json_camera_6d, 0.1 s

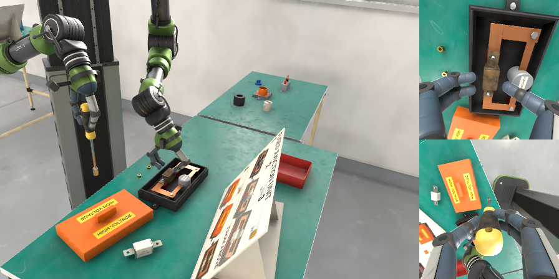R -330 -51 903, -6 87 49, -70 -39 60, 22, tips 0 -21 145, 12 16 146, -12 20 145. L -135 99 1091, -6 87 49, 90 26 -34, 41, tips 0 29 130, 12 -28 131, -12 -28 131. Base. Camera 685, 6 -87 -49
{"right": {"position": [-0.330, -0.051, 0.903], "rotation": [-0.711, 0.307, -0.633, -0.701, -0.386, 0.600], "gripper": 0.022, "thumb": [0.000, -0.021, 0.145], "index": [0.012, 0.016, 0.146], "middle": [-0.012, 0.020, 0.145]}, "left": {"position": [-0.135, 0.099, 1.091], "rotation": [0.421, -0.424, 0.802, 0.905, 0.259, -0.338], "gripper": 0.041, "thumb": [0.000, 0.029, 0.130], "index": [0.012, -0.028, 0.131], "middle": [-0.012, -0.028, 0.131]}, "base": [0.000, 0.000, 0.000]}

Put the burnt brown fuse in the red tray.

{"right": {"position": [-0.329, -0.051, 0.903], "rotation": [-0.711, 0.307, -0.633, -0.701, -0.385, 0.600], "gripper": 0.007, "thumb": [0.000, 0.006, 0.133], "index": [0.012, -0.005, 0.137], "middle": [-0.012, -0.004, 0.136]}, "left": {"position": [-0.133, 0.119, 1.099], "rotation": [0.433, -0.418, 0.799, 0.899, 0.256, -0.354], "gripper": 0.041, "thumb": [0.000, 0.030, 0.130], "index": [0.012, -0.029, 0.131], "middle": [-0.012, -0.028, 0.131]}, "base": [0.000, 0.000, 0.000]}
